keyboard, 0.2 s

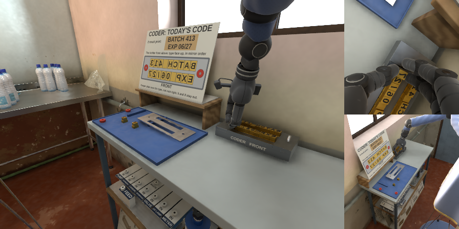R 212 248 564, 0 94 33, 26 -32 91, 6, tips 0 -16 176, 15 9 176, -15 17 179. Base. Camera 320, -1 36 93, 100 2 0

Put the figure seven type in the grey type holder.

> a1 f2 s1 x6
